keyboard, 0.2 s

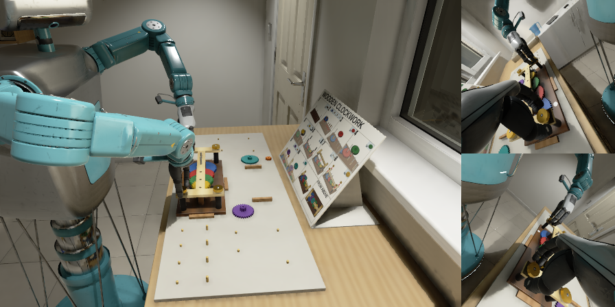R -139 470 722, 0 100 0, 1 0 100, 37, tips 15 21 124, 24 72 125, 6 73 125. L -156 470 992, 1 100 0, -33 0 94, 37, tips 15 -21 125, 24 -73 126, 7 -73 126. Base. Camera 564, 0 45 89, 100 1 0

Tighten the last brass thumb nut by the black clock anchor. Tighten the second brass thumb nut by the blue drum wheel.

R> q11 L> a1 s1 q11
